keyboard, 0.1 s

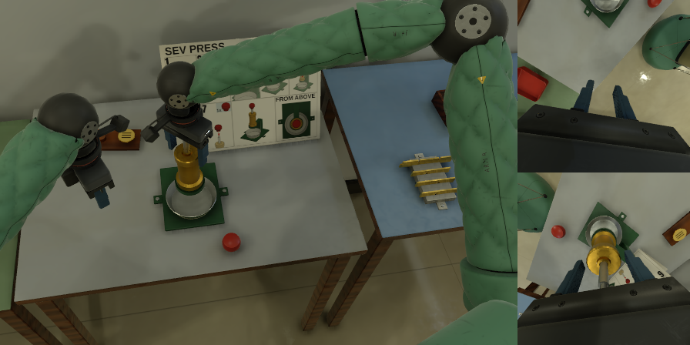R -105 866 642, 0 100 0, -85 0 53, 73. L -257 793 483, 0 100 0, 59 0 -81, 36. Camera 1085, 5 82 56, 100 -6 0

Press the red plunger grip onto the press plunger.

-
